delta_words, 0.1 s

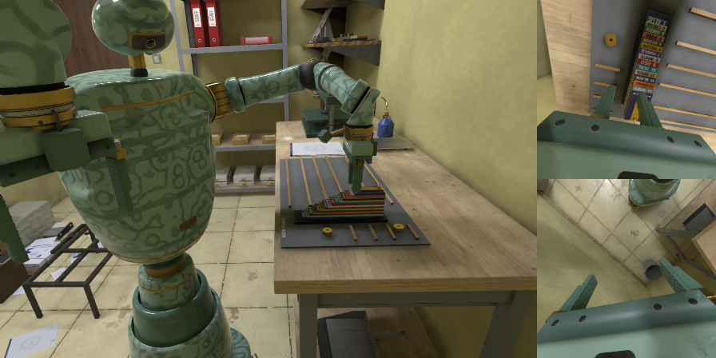R -232 180 312, 0 100 0, 56 0 83, 110. L 205 333 724, 0 100 1, 4 -1 100, 38. Base. Camera 463, -2 40 92, 100 5 0

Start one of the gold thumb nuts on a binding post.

R right 0 L left 30 down 19 near 20 tipaway 0 B500500500
